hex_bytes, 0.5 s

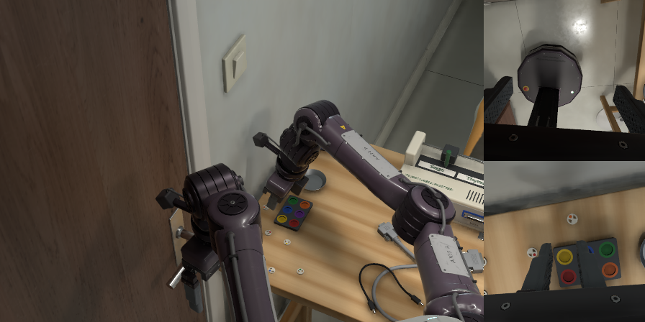R 27 1374 1181, -24 96 15, 54 0 84, 26. L -72 1053 742, 0 100 0, 61 0 79, 110. Camera 1439, -3 73 69, 100 4 0

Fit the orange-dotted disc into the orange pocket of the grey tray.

9328888E48067C97EDC437F98017FA800800800000
